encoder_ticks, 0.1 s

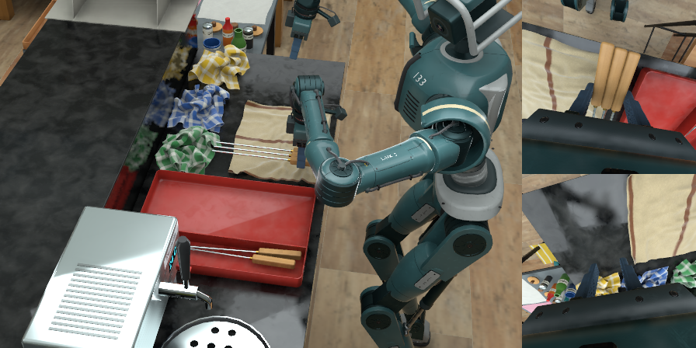R joints 114 53 -98 111 99 -90 57, 448 -223 154, 18 0 -98, 0 100 0, 39. L joints 94 43 -86 119 95 -95 76, 385 139 80, 2 0 -100, 1 100 0, 53. Torso joints 417. Base. Camera 290 1627 1359, 10 -74 -67, -99 -14 1
3348,2651,935,3308,3174,1021,2701,39,3119,2532,1071,3397,3126,972,2909,53,417,0,0,2048

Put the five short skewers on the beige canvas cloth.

3348,2651,936,3308,3174,1021,2701,39,3112,2462,1070,3385,3120,978,2966,47,417,0,0,2048
